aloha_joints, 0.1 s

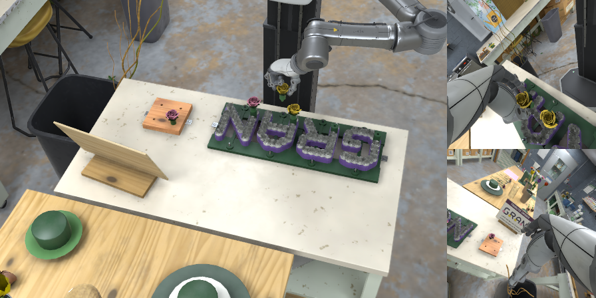R joints 13 111 25 130 -77 79 -129, 384 -301 468, 0 0 -100, 100 0 0, 104, tips 9 -10 133, 25 112 135, 7 113 135, -11 113 131. L joints 55 67 -54 129 104 -62 -38, 475 152 202, 1 -1 -100, 24 97 -1, 37, tips 14 -24 134, 25 -77 135, 7 -77 135, -11 -46 60. Torso joints 870. Base. Camera 1744 552 1460, -58 -29 -76, -39 92 -5
[0.959, 1.162, -0.942, 2.250, 1.817, -1.082, -0.658, 0.35, 0.014, -0.024, 0.134, 0.025, -0.077, 0.135, 0.007, -0.077, 0.135, -0.011, -0.046, 0.060, 0.229, 1.931, 0.436, 2.271, -1.349, 1.373, -2.253, 1.00, 0.009, -0.010, 0.133, 0.025, 0.112, 0.135, 0.007, 0.113, 0.135, -0.011, 0.113, 0.131, 0.870, 0.000, 0.000, 0.000]

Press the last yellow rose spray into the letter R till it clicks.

[0.882, 1.303, -0.881, 2.231, 1.941, -1.109, -0.835, 0.21, 0.014, -0.047, 0.128, 0.024, -0.065, 0.132, 0.007, -0.066, 0.132, -0.011, -0.046, 0.060, 0.228, 1.935, 0.435, 2.271, -1.349, 1.371, -2.253, 1.00, 0.009, -0.010, 0.133, 0.025, 0.112, 0.135, 0.007, 0.113, 0.135, -0.011, 0.113, 0.131, 0.870, 0.000, 0.000, 0.000]
